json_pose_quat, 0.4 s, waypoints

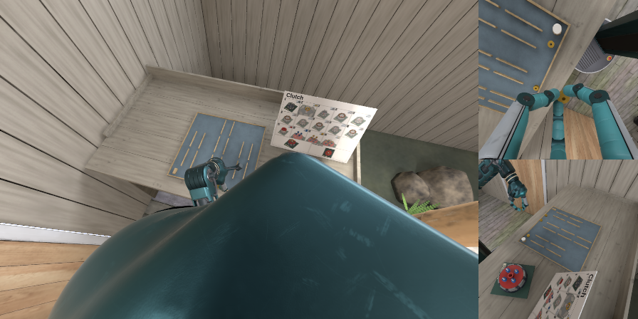R 294 -196 181, 0 0 -100, -33 94 0, 12, tips 0 -6 151, 16 9 152, -16 9 152. Base. Head -53 63. Camera 73 -49 885, 27 -36 -89, -79 -61 0
{"arm": {"position": [0.294, -0.196, 0.181], "rotation": [0.003, 0.166, -0.986, 0.002], "gripper": 0.012, "thumb": [0.000, -0.006, 0.151], "index": [0.016, 0.009, 0.152], "middle": [-0.016, 0.009, 0.152]}, "base": [0.000, 0.000, 0.000], "head": [-0.918, 1.096]}

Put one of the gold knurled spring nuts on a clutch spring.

{"arm": {"position": [0.291, -0.196, 0.182], "rotation": [0.001, 0.164, -0.986, 0.002], "gripper": 0.000, "thumb": [0.000, -0.004, 0.150], "index": [0.003, 0.004, 0.146], "middle": [-0.003, 0.006, 0.147]}, "base": [-0.005, 0.000, -0.198], "head": [-0.916, 1.097]}
